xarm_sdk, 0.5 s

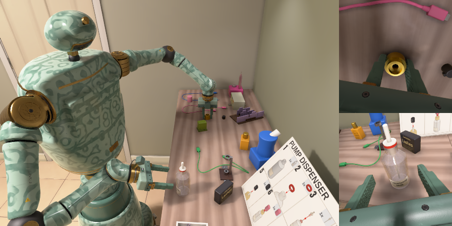R 422 -36 98, 76 53 -37, 57 -82 1, 79. L 407 567 16, 1 0 -100, 97 26 1, 35. Base. Camera 715 -573 755, -38 77 -52, 91 41 -6
right.set_servo_cartesian([421.8, -36.1, 97.8, 177.8, -68.0, 37.0])
right.set_gripper_position(608)
left.set_servo_cartesian([407.5, 566.7, 16.2, 179.6, 0.3, 104.8])
left.set_gripper_position(267)
base.move(0.0, 0.0, 0.0)

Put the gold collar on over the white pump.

right.set_servo_cartesian([428.3, -43.6, 98.5, 178.4, -67.7, 45.2])
left.set_servo_cartesian([413.1, 522.5, 87.3, 179.8, 0.0, 100.1])
left.set_gripper_position(233)
base.move(-0.1, -0.1, 0.0)
